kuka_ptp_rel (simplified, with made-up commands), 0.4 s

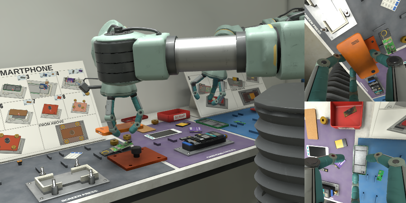R joints 102 65 -107 105 -116 78 -17, 522 -365 91, 28 9 -96, -77 -57 -28, 58, tips 0 -37 138, 32 19 139, -31 19 139. L joints 88 25 -83 83 -132 118 -9, 562 129 111, 0 0 -100, 89 -45 0, 55, tips 0 47 148, 23 -20 146, -21 -20 147. Torso joints 327. Base. Camera -11 897 379, 51 -83 -20, -86 -51 -5

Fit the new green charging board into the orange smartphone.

R: PTP_REL {A1 -2.99, A2 9.38, A3 -1.80, A4 3.98, A5 4.87, A6 -1.52, A7 -22.19}
R: GRIP(57.2)
L: PTP_REL {A1 -0.04, A2 -0.05, A3 -0.03, A4 -0.29, A5 0.03, A6 -0.07, A7 -0.19}
L: GRIP(40.6)
